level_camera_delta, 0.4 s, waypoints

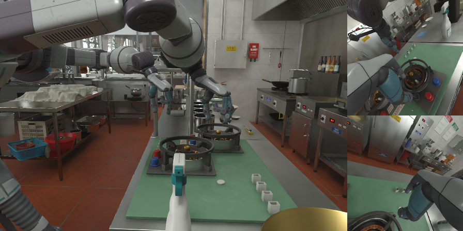R 174 219 936, 2 100 -1, 84 -2 -54, 34, tips 21 21 153, 22 96 154, 9 53 91. L -52 221 1084, 2 100 -1, -85 2 53, 34, tips 21 -20 153, 22 -94 155, 9 -54 91. Camera 466, 0 22 97, 100 -1 0

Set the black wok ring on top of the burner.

R504486498500500500505t500497500i500502500m499501501 L497486502500500501504t500502500i500497500m500500501
